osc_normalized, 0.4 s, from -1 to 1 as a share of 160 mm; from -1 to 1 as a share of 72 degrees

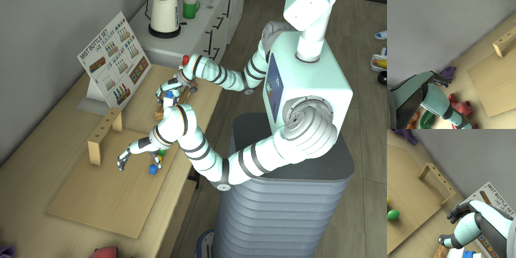R 387 -242 968, 1 -1 -100, 98 -18 1, 35, tips 13 15 104, 20 63 105, 5 63 105. L 455 214 1104, 0 0 -100, -100 0 0, 81, tips 13 10 103, 18 -89 104, 3 -89 105. Base. Camera 390 990 1926, -7 -75 -66, -100 2 7

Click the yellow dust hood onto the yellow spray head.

[0.137, 0.646, -0.239, 0.001, 0.004, 0.112, 0.12, 0.000, 0.000, 0.000, 0.000, 0.000, 0.000, 0.000, 0.000, 0.000, 0.000, 0.003, -0.001, 0.000, 0.000, 0.000, -1.00, 0.000, 0.000, 0.000, 0.000, 0.000, 0.000, 0.000, 0.000, 0.000, 0.000, 0.000, 0.000]
